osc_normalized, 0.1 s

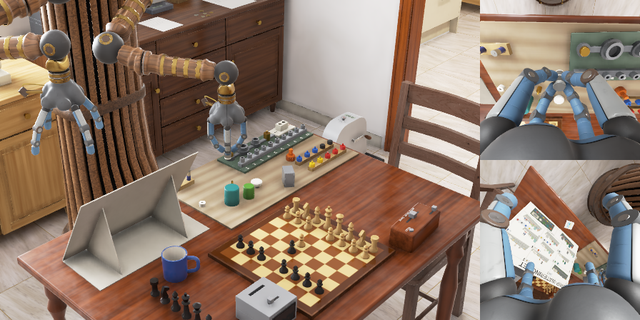R 450 -498 1089, 0 0 -100, 0 100 0, 195, tips 0 -110 179, 109 0 179, 0 109 179, -109 0 179. L 538 70 859, 1 0 -100, -71 70 -1, 18, tips 0 17 180, 19 0 179, 0 -20 180, -19 0 179. Base. Camera 2087 -1455 2042, -61 62 -49, 72 70 -1

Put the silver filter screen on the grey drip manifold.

[0.000, 0.000, 0.000, 0.000, 0.000, 0.000, -1.00, 0.000, 0.000, 0.000, 0.000, 0.000, 0.000, 0.000, 0.000, 0.000, 0.000, 0.000, 0.000, -0.058, 0.139, 0.000, 0.000, 0.000, 0.000, 0.97, 0.000, 0.000, 0.000, 0.000, 0.000, 0.000, 0.000, 0.000, 0.000, 0.000, 0.000, 0.000, 0.000, 0.000, 0.000]
